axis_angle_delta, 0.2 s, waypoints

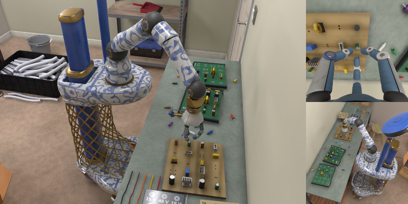R 488 -308 78, -1 0 -100, 45 90 0, 23, tips 0 -19 147, 17 10 147, -17 9 147. Base. Camera 517 -1204 940, -17 78 -61, 98 22 0

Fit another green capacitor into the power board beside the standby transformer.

position: 0.0 0.0 -0.5; rotation: 0.07 0.00 1.00 0.5; gripper: 2.3; thumb: 0.0 0.1 0.0; index: 0.0 0.0 0.0; middle: -0.1 0.1 0.0
base: 0.0 0.0 0.0
